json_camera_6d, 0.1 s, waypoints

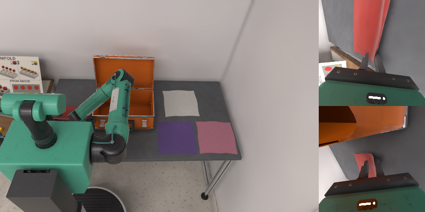R -500 80 1577, -7 6 100, -3 100 -6, 20. L -703 77 1560, -7 7 99, -3 100 -7, 20. Base. Camera 1329, 8 -64 -77
{"right": {"position": [-0.500, 0.080, 1.577], "rotation": [0.997, 0.031, 0.073, -0.026, 0.998, -0.064], "gripper": 0.020}, "left": {"position": [-0.703, 0.077, 1.560], "rotation": [0.997, 0.032, 0.073, -0.027, 0.997, -0.070], "gripper": 0.020}, "base": [0.000, 0.000, 0.000]}

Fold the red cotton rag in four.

{"right": {"position": [-0.500, 0.081, 1.574], "rotation": [0.997, 0.032, 0.073, -0.026, 0.997, -0.073], "gripper": 0.020}, "left": {"position": [-0.703, 0.077, 1.557], "rotation": [0.997, 0.032, 0.073, -0.027, 0.997, -0.078], "gripper": 0.020}, "base": [0.000, 0.000, 0.000]}
